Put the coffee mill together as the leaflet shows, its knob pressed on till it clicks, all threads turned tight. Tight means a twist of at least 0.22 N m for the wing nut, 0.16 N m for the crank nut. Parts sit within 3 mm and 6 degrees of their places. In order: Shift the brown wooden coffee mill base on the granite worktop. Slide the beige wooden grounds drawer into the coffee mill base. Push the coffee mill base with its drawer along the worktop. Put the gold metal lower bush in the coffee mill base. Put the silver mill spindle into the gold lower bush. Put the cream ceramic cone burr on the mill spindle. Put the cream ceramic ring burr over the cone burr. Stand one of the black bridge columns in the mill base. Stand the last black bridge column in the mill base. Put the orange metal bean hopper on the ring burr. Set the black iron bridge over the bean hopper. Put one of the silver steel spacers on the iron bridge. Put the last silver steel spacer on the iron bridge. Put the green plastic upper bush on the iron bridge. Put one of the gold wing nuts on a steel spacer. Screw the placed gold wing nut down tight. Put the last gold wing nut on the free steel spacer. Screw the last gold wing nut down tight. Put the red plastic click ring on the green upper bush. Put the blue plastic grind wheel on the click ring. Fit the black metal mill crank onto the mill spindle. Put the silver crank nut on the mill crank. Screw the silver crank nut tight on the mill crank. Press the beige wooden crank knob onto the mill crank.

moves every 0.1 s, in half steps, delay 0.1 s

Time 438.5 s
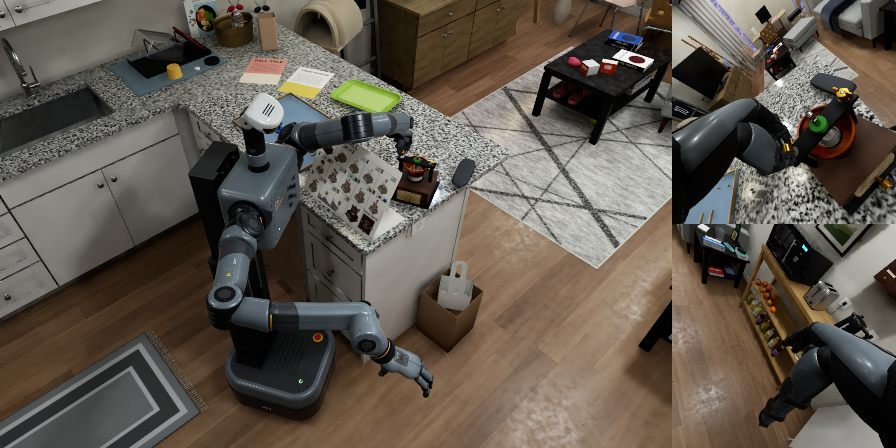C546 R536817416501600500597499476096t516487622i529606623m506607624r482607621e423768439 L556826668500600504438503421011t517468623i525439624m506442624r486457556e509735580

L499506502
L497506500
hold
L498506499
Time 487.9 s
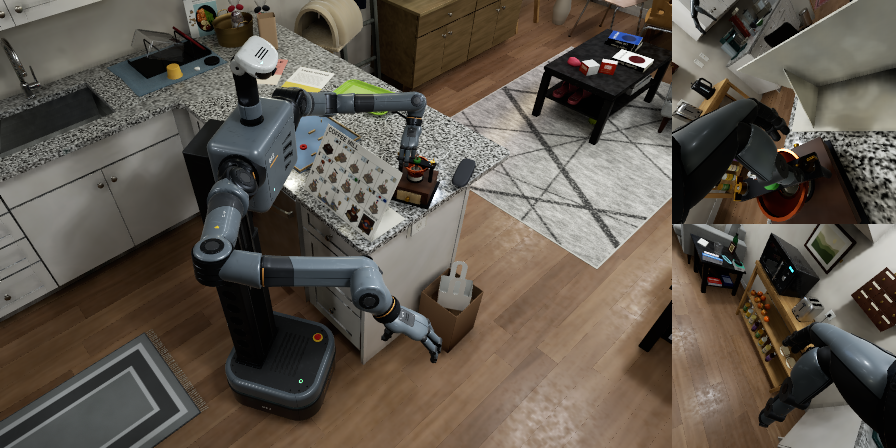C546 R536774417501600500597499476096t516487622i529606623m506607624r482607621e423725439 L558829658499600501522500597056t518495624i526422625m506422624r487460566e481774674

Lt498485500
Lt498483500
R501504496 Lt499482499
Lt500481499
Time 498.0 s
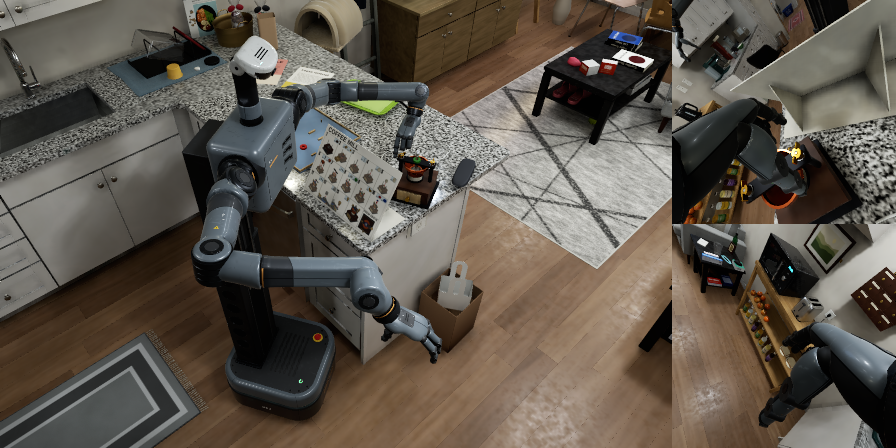C546 R536774417501600500597499476096t516487622i529606623m506607624r482607621e423725439 L556823667500600500542500591067t517510623i529397625m506456582r487459566e485763678

Lm500501496
Lm500501497
hold
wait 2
L490494515500492500500t500491502i500503501
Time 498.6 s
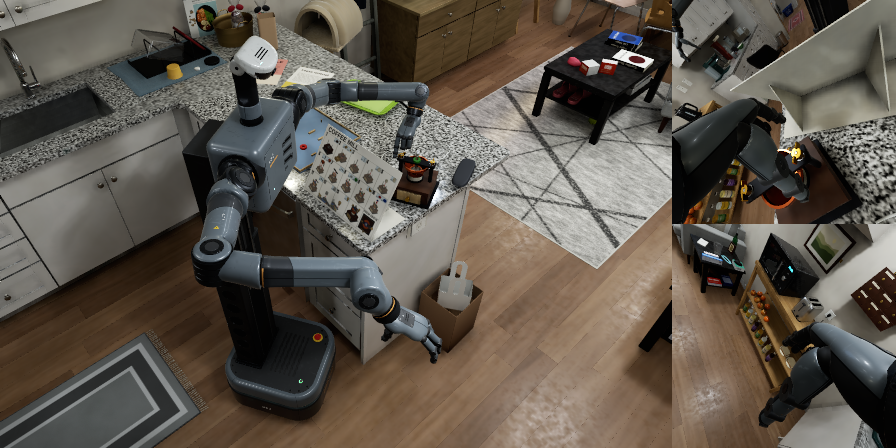C546 R536774417501600500597499476096t516487622i529606623m506607624r482607621e423725439 L556823667500600500542500591070t517512622i529396624m506456575r487459566e485763678

L478488534500482500500t500486502i499508501
L463494555500472500500t500484498i499511501
L452506569500462500500t500488494i499510499
L444514578500456500500t500489488
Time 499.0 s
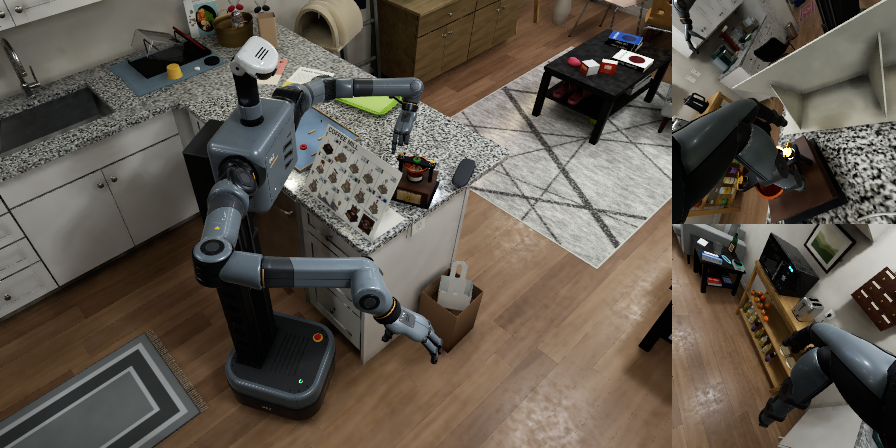C546 R536774416501600500597499476096t516487622i529606623m506607624r482607621e423725439 L552821674500600500530500595052t517499624i528405627m506456575r487459566e478761682

L439520582500456500500t500490487i500506493
L436526579500456500500t500496493i500510486
L434528575500458500500t500497495i499511485e429496512
L429528571502460501500t500495499i500504501m500500499
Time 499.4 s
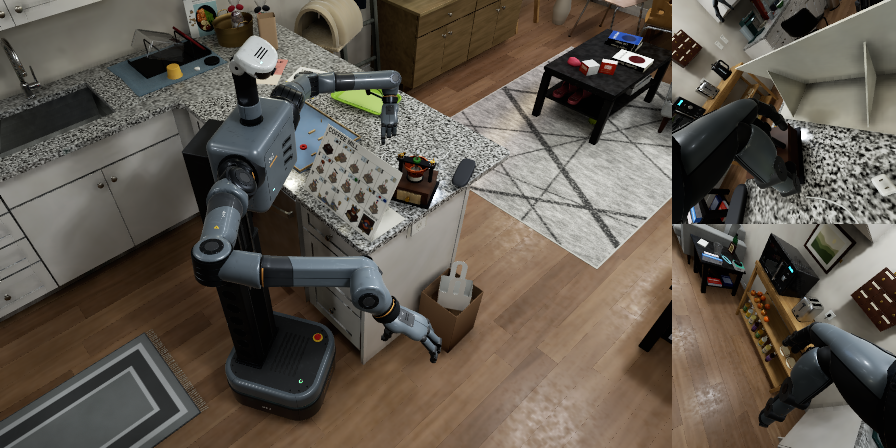C546 R536774417501600500597499476096t516487622i529606623m506607624r482607621e423725439 L539825691500600500497500600033t517486610i527417619m506456575r487459566e462761686

L426528569500462500500t500499498i500499500m500500499
L425532568500462500500t500499500i500502498
L423534564500460500500t500492499i499511492m500500498r500500498
L421534560502460501500t500500499i500499498m500500501r500500501e438500494
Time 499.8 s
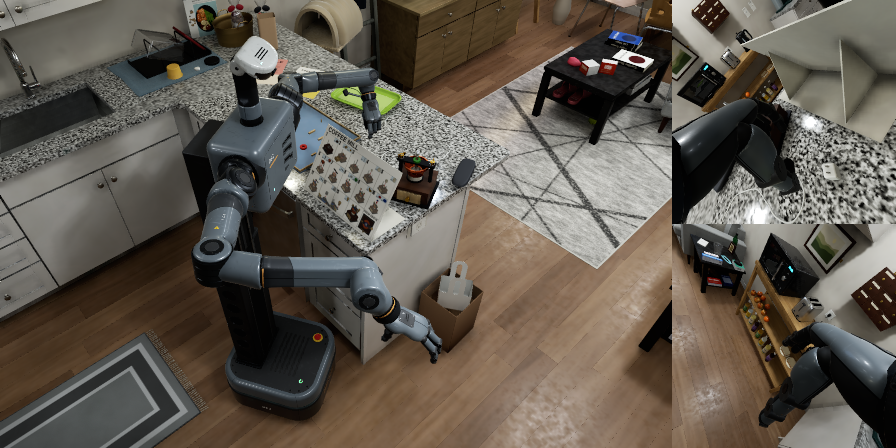C546 R536774417501600500597499476096t516487622i529606623m506607624r482607621e423725439 L523832707500600500467500594028t517484608i527422613m506456574r487459566e447761687

L419534556502462501500t500499499i500500498m500500501r500500501
L417534551500462500500t500505500i500495499
L414536549500462500500t500503500
L413538548500462500500
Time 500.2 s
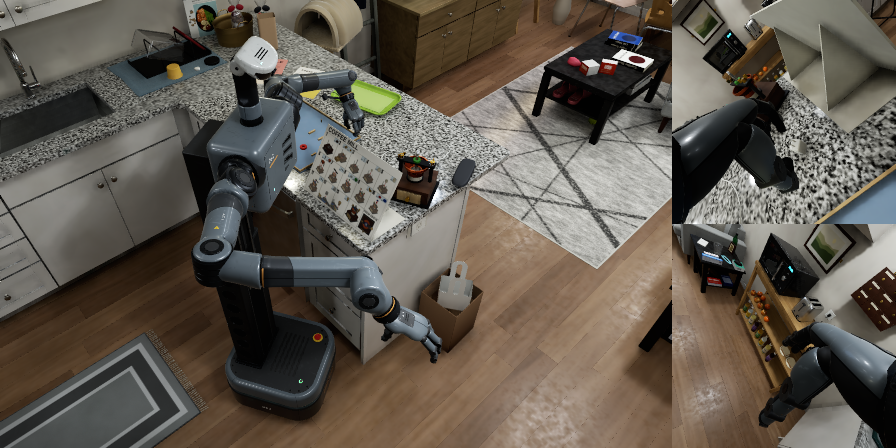C546 R536774417501600500597499476096t516487622i529606623m506607624r482607621e423725439 L505839720500600500440500580025t517482608i527424609m506456575r487459567e434762684

L412538542500462500500e455506482
L410538538502462501500
L410540535502462501500
L410540532500460500500
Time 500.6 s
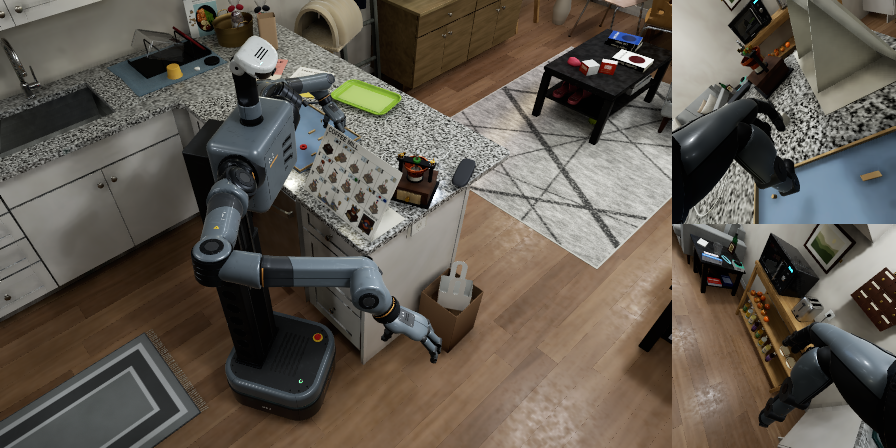C546 R536774417501600500597499476096t516487622i529606623m506607624r482607621e423725439 L485848730500600500419500559028t517484608i527423609m506456575r487459567e423764680

L409540530500460500500
L409542524502458501500
L414542521502458501500e469510478
L426540515500464500500
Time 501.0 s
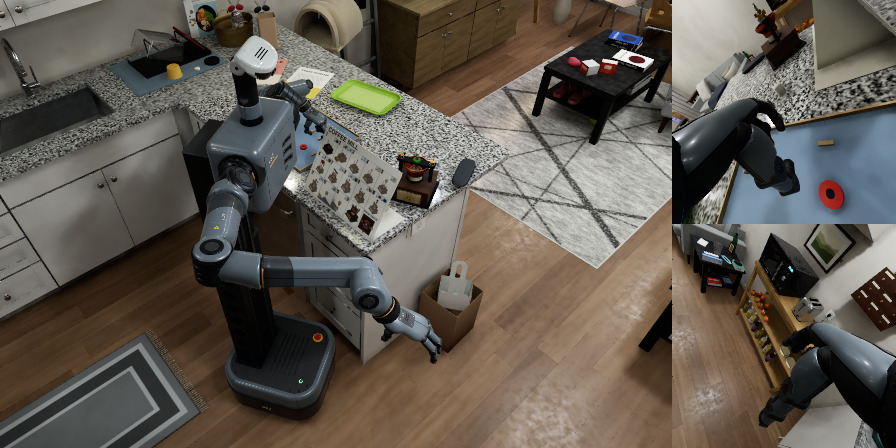C546 R536774417501600500597499476096t516487622i529606623m506607624r482607621e423725439 L465857736500600500405500531028t517484608i527423609m506456575r487459567e416768674

L446536510500470500500
L467528506502480501500
L482522503502490501500
L492512501500496500500
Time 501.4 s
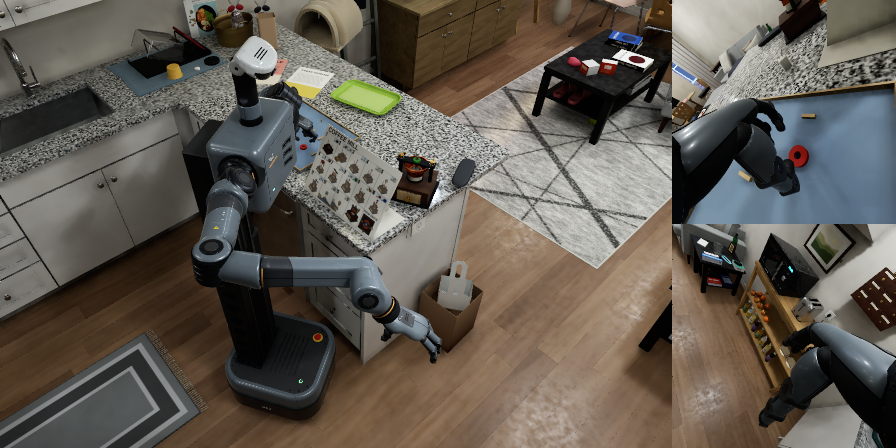C546 R536774417501600500597499476096t516487622i529606623m506607624r482607621e423725439 L452864739499600500400499508028t517484608i527423609m506456575r487459567e413771671

hold
hold
L500508500
L500518500
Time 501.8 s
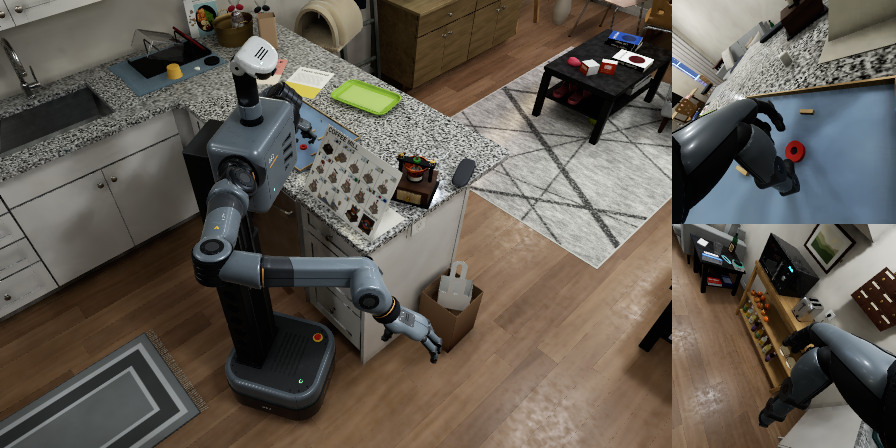C546 R536774417501600500597499476096t516487622i529606623m506607624r482607621e423725439 L451866739500600500400500506028t517484608i527423609m506456575r487459567e414772671

L502528501
L500534500
L502526501
L502512501
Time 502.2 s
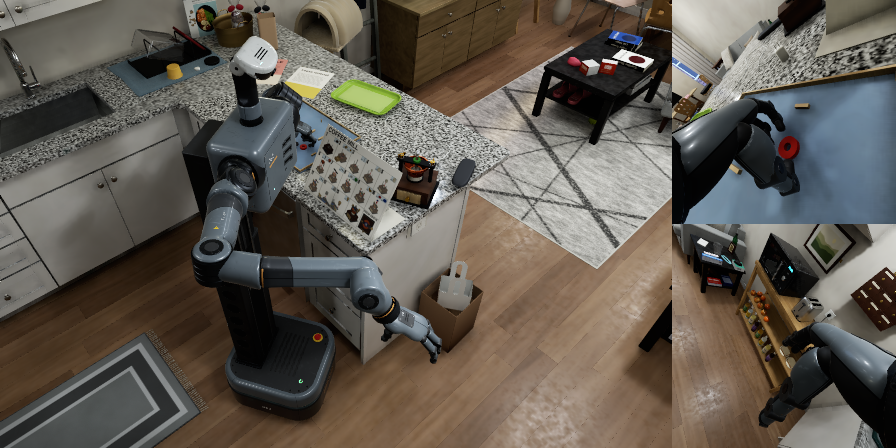C546 R536774417501600500597499476096t516487622i529606623m506607624r482607621e423725439 L451872739500600500400500507028t517484608i527423609m506456575r487459567e419775672

L500504500
hold
hold
Lt500497500i500502500
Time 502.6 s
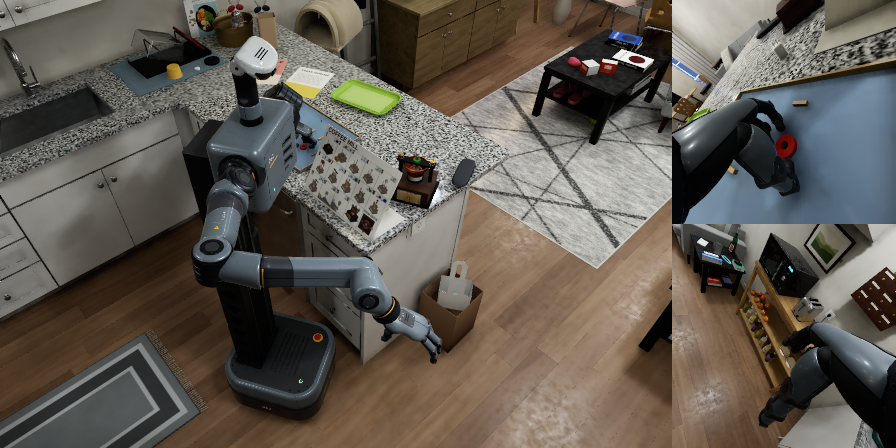C546 R536774417501600500597499476096t516487622i529606623m506607624r482607621e423725439 L451873739500600500400500507028t517484608i527423609m506456575r487459567e421776672

Lt500495500i499505500
hold
Lt500496500i500504500
Li500504500
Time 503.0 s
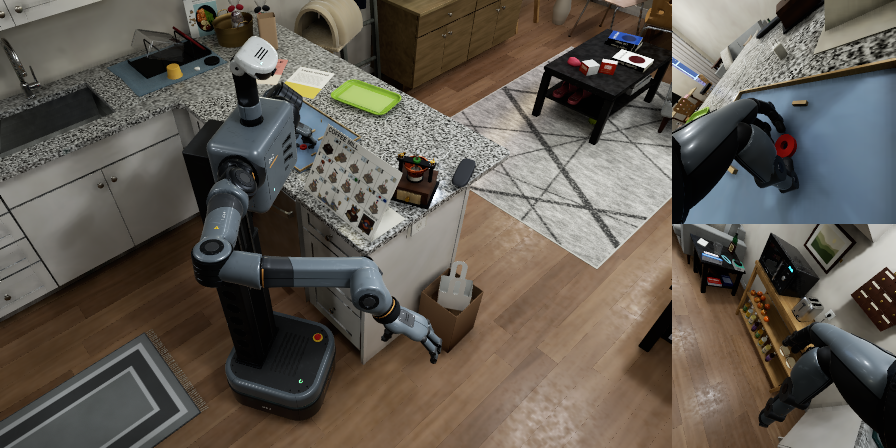C546 R536774417501600500597499476096t516487622i529606623m506607624r482607621e423725439 L451873739499600500400499507023t517481607i526427608m506456575r487459567e421776672

Lt500498500i500504500
Lt500498500i500504500
Lt500497500i500504500
Lt500497500i500504500
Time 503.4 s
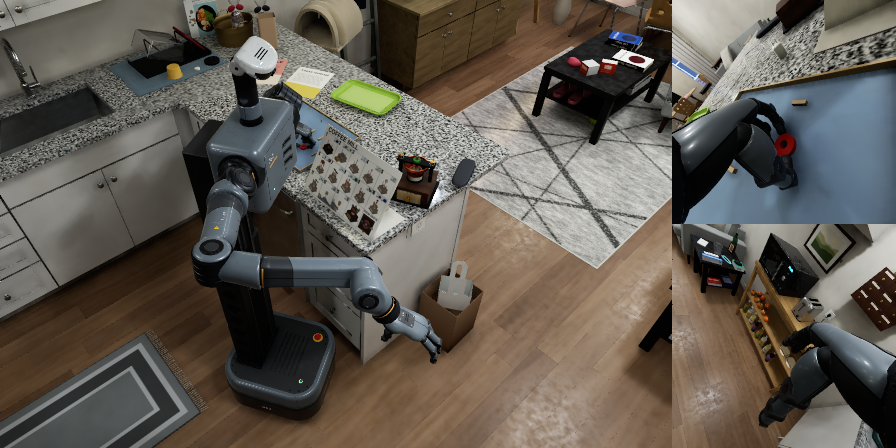C546 R536774417501600500597499476096t516487622i529606623m506607624r482607621e423725439 L451873739499600500400499507018t517478607i526431608m506456575r487459567e421776672

Lt501500500i500501500
Lt501498499i500502499m500500498r500500498
Lt501495499i500504498m500500497r500500497
Lm500500497
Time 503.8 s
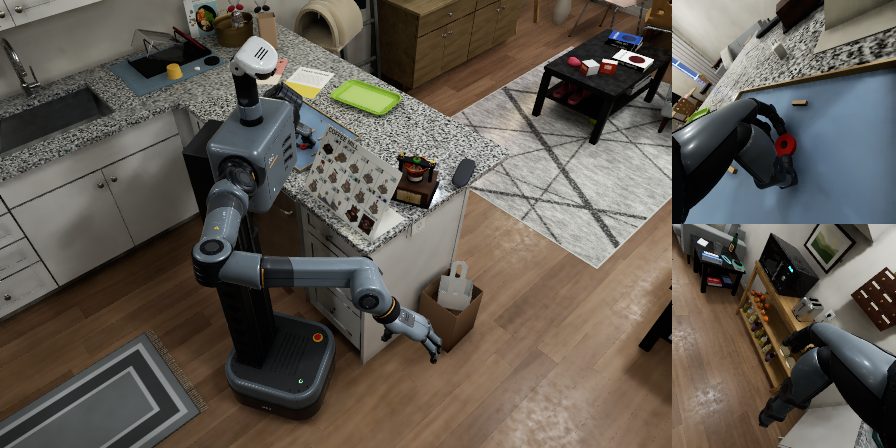C546 R536774417501600500597499476096t516487622i529606623m506607624r482607621e423725439 L451873739499600500400499507016t518477607i526432608m506456574r487459566e421776672

Lt500494499i500506498m500500497r500500497
Lm500500497r500500497
Lm500500497r500500497
Li499507498m500500497r500500497
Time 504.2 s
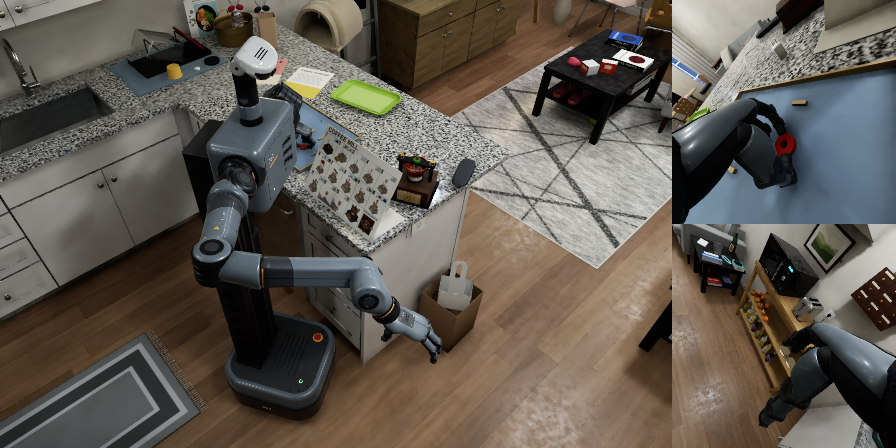C546 R536774417501600500597499476096t516487622i529606623m506607624r482607621e423725439 L451873739499600500400499507015t517476607i526432609m506456570r487459562e421776672

L500498500
L499486502m500500497r500499497
L504470501
L524456496500504500500m500500497r500499498
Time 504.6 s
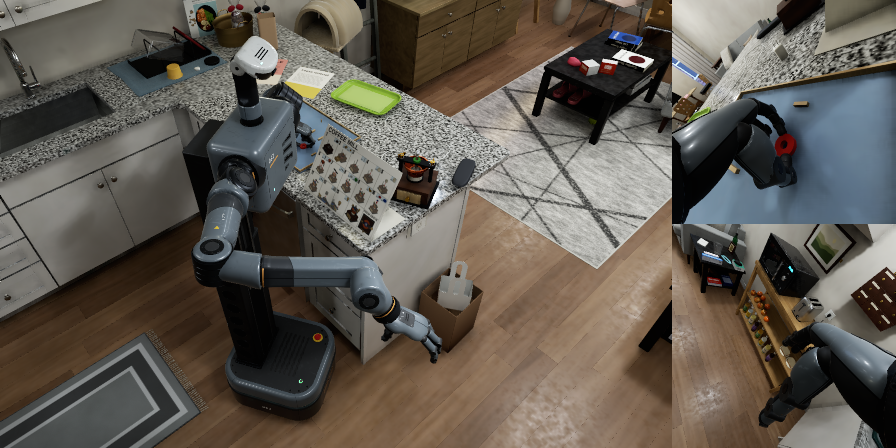C546 R536774417501600500597499476096t516487622i529606623m506607624r482607621e423725439 L451871739499600500400499506015t517476608i526433609m506456566r487459559e419775672

L543452488500510500500
L567452484500516500500e485472509
L585452481500522500500m500499499r500499499e499472517
L593454477500524500500e508478519
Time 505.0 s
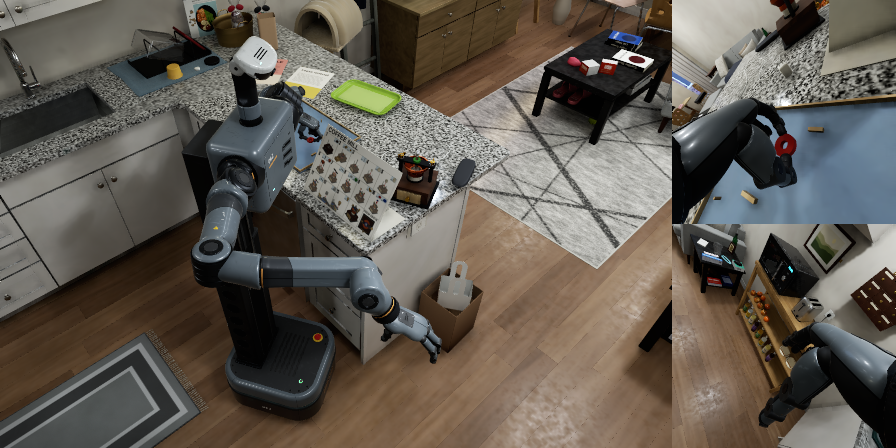C546 R536774416501600500597499476096t516487622i529606623m506607624r482607621e423725439 L463861737499600501401499516015t517476608i526433609m506456564r487458557e413770672

L594460473498524499500e515484520
L592460472498522499500e521484522
L592460469498520499500
L590460465500520500500
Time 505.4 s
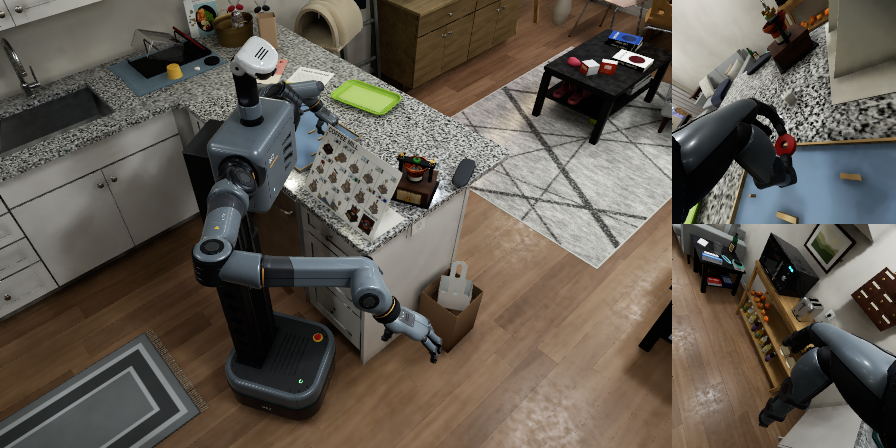C546 R536774417501600500597499476096t516487622i529606623m506607624r482607621e423725439 L483852731499600500406499533016t517476608i526433609m506455563r486457556e416765676

L590462462500520500500
L591464460498520499500
L591464458498520499500e538488520
L586464454500520500500e539484521
